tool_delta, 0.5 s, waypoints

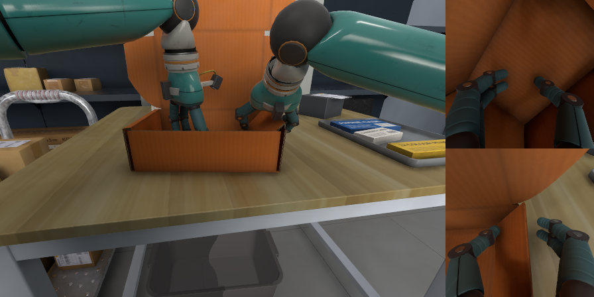R 94 126 456, 0 69 72, 100 2 -2, 62, tips 0 -42 145, 12 37 146, -12 36 146. L -66 151 405, 3 99 13, 57 9 -82, 44, tips 0 33 147, 12 -28 146, -12 -28 146. Base. Head -6 22. Camera 175, 0 37 93, 100 0 0

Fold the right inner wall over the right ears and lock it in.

R500500500500500500494t500506501i500500500m500500500 L499500505501500500501t500500500i500499500m500499500 B500500500
